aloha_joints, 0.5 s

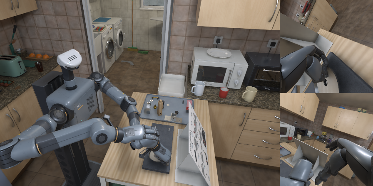R joints 57 104 -38 125 102 -28 34, 579 -202 356, 30 49 -82, 85 25 46, 96, tips 17 -13 122, 29 106 123, 6 107 125, -18 107 121. L joints 70 3 -59 60 29 -89 53, 652 -88 55, -10 29 -95, -99 7 13, 0, tips 13 -40 107, 24 -49 109, 6 -45 64, -14 -43 56. Torso joints 668. Base. Camera 755 -775 1005, -27 78 -56, 95 33 0
[1.225, 0.058, -1.037, 1.054, 0.504, -1.558, 0.930, 0.00, 0.013, -0.040, 0.107, 0.024, -0.049, 0.109, 0.006, -0.045, 0.064, -0.014, -0.043, 0.056, 0.994, 1.813, -0.661, 2.184, 1.776, -0.493, 0.592, 1.00, 0.017, -0.013, 0.122, 0.029, 0.106, 0.123, 0.006, 0.107, 0.125, -0.018, 0.107, 0.121, 0.668, 0.000, 0.000, 0.000]

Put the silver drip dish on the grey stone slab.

[1.211, 0.048, -1.050, 1.035, 0.495, -1.537, 0.936, 0.00, 0.026, -0.058, 0.095, 0.023, -0.031, 0.094, 0.006, -0.045, 0.064, -0.013, -0.043, 0.056, 0.994, 1.814, -0.661, 2.184, 1.778, -0.492, 0.591, 1.00, 0.017, -0.013, 0.122, 0.029, 0.106, 0.124, 0.006, 0.107, 0.125, -0.018, 0.107, 0.121, 0.668, 0.000, 0.000, 0.000]
